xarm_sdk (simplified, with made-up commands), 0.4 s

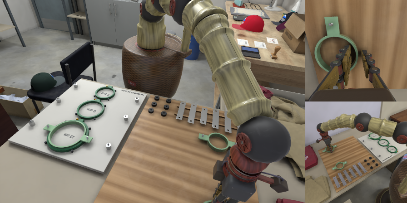R 549 655 37, 0 0 -100, -94 -35 0, 24. Base. Camera 832 615 559, -62 -45 -64, -61 79 4
arm.set_servo_cartesian([548.6, 655.4, 36.8, -179.9, -0.2, -69.4])
arm.set_gripper_position(157)
base.move(0.0, 0.0, 0.0)

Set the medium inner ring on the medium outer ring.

arm.set_servo_cartesian([548.5, 655.5, 37.0, -179.8, -0.1, -69.4])
arm.set_gripper_position(2)
base.move(0.1, 0.0, 0.0)
